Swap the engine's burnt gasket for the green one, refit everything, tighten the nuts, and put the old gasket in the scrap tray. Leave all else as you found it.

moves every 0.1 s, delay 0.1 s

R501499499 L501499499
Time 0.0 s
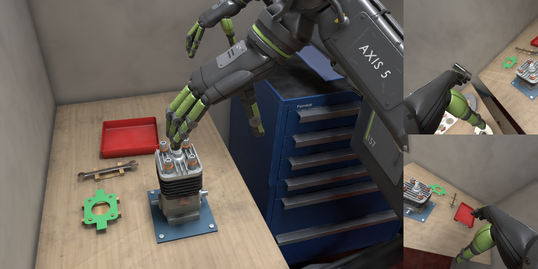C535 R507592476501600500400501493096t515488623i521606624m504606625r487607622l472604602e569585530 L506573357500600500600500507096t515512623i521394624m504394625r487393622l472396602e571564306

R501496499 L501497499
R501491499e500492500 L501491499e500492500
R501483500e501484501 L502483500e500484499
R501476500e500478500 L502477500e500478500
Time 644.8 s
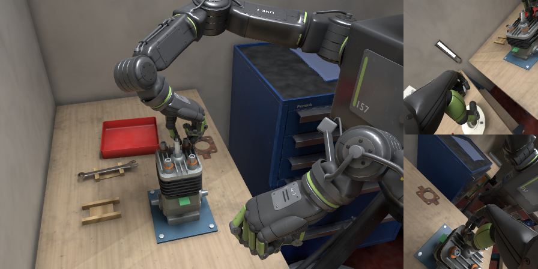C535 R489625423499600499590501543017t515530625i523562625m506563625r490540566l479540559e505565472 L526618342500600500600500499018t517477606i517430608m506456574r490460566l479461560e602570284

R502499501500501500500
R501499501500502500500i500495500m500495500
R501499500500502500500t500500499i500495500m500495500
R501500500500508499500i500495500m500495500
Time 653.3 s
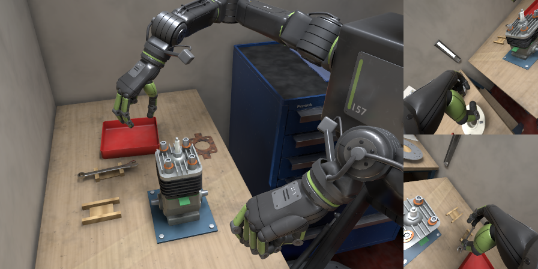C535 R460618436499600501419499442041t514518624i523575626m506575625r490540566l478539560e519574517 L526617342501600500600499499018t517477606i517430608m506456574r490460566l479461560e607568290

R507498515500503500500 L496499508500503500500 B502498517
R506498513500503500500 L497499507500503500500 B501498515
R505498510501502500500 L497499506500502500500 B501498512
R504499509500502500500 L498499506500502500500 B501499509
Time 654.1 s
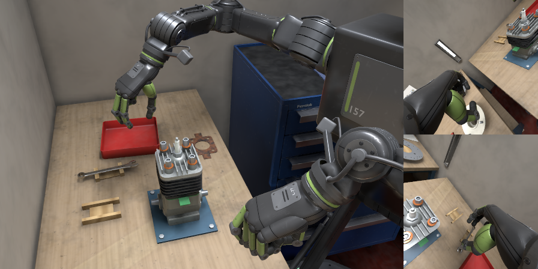C535 R460618436499600500419499442041t514518624i523575626m506575625r490540566l478539560e517581517 L526618342500600500600500500018t517477606i517430608m506456574r490460566l479461560e609568292

hold
hold
hold
hold
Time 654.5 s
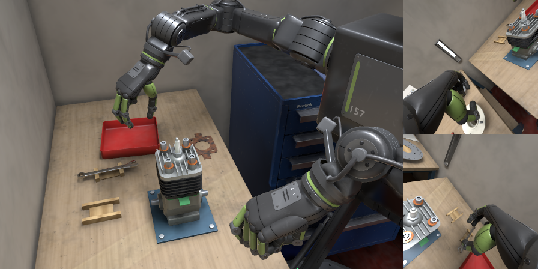C535 R460618436499600501419499442041t514518624i523575626m506575625r490540566l478539560e517581517 L526618342500600500600500500018t517477606i517430608m506456574r490460566l479461560e609568292

R502498500
Re499504499 L502498500e500502500
R501498500e498507499 Le500504501
R501498500e498510498 Le500506501
Re497512498 Le500507501
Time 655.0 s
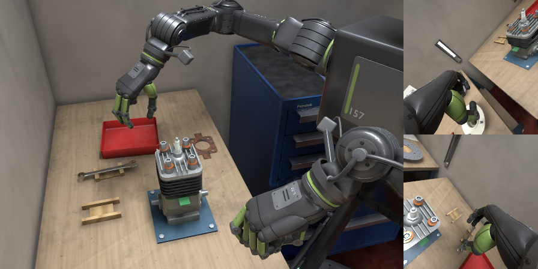C535 R460618436499600500419499442041t514518624i523575626m506575625r490540566l478539560e517582517 L526617342500600500600500500018t517477606i517430608m506456574r490460566l479461560e610569293

Re497514497 Le500508502
Re496515497 L501498500e500509502
Re496515497 Le500510502
Re496513497 Le500510502
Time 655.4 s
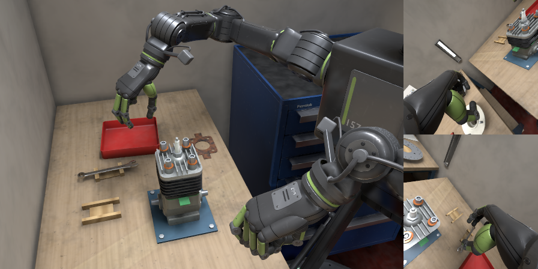C535 R460618436499600500419499442041t514518624i523575626m506575625r490540566l478539560e516588516 L526618342500600500600500500018t517477606i517430608m506456574r490460566l479461560e610573293

Re496512497 Le500509502
R501499500e497511497 Le500508502
Re497509498 Le500507502
Re498506498 L501499500e500506501
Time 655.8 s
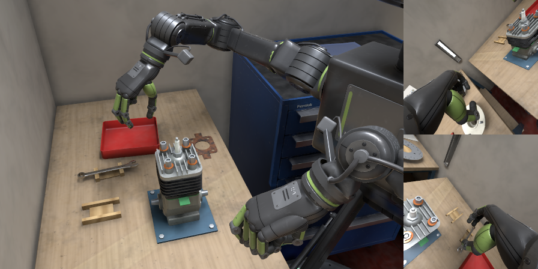C535 R460618436499600500419499442041t514518624i523575626m506575625r490540566l478539560e514594515 L526617342500600500600500500018t517477606i517430608m506456574r490460566l479461560e610577294

R501499499 L501500499
hold
hold
L502500500
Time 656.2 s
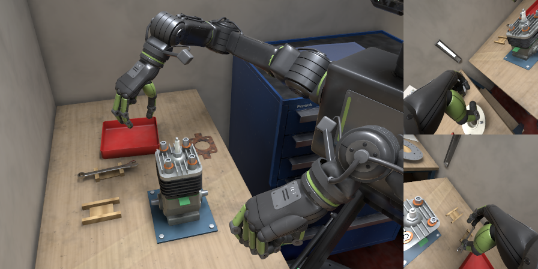C535 R460617436499600500419499442041t514518624i523575626m506575625r490540566l478539560e514596514 L526617342500600500600500500018t517477606i517430608m506456574r490460566l479461560e610579294

hold
hold
R497506503500493500500
R491514506500484500500
R484523509500474500500
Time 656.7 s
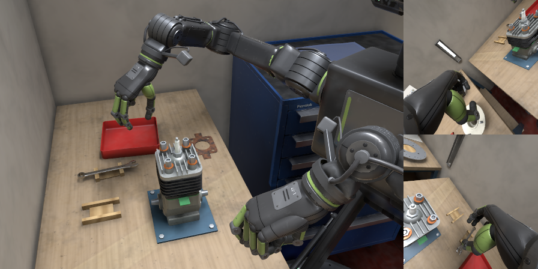C535 R459620437499600501423500436041t514518624i523575626m506575625r490540566l478539560e514596514 L526617342500600500600500500018t517477606i517430608m506456574r490460566l479461560e610579294

R479529511500466501500
R477531512500463501500
R477531512500463502500
R477530512500463502500
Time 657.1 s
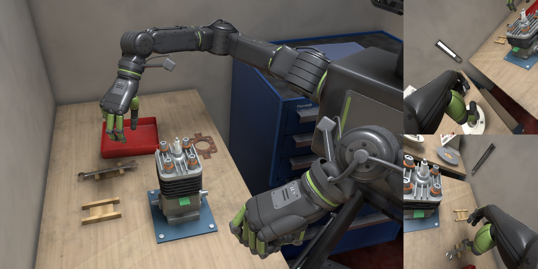C535 R449633442498600500463499407041t514518624i523575626m506575625r490540566l478539560e514597514 L526617342500600499600500500018t517477606i517430608m506456574r490460566l479461560e610579294

R477530513500463501500
R477531512499466501500
R476534512499470501500
R479532511500477502500
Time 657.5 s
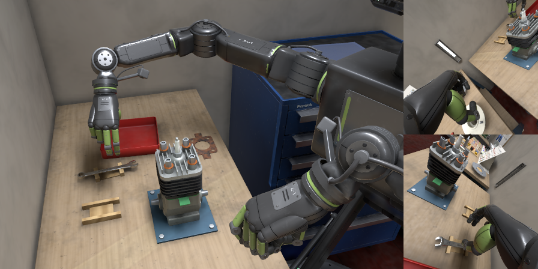C535 R439646446497600499509499400041t514518624i523575626m506575625r490540566l478539560e503592502 L526617342500600500600500500018t517477606i517430608m506456574r490460566l479461560e610579294

R485525508500487502500
R491516506500495501500
R497506503500498501500
hold
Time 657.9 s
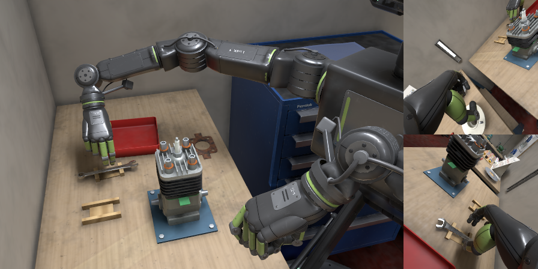C535 R431658450496600498532499405041t514518624i523575626m506575625r490540566l478539560e494596487 L526618342500600500600500500018t517477606i517430608m506456574r490460566l479461560e610579294

R501498500
hold
R501499500
R501501500
R501507500e498508498
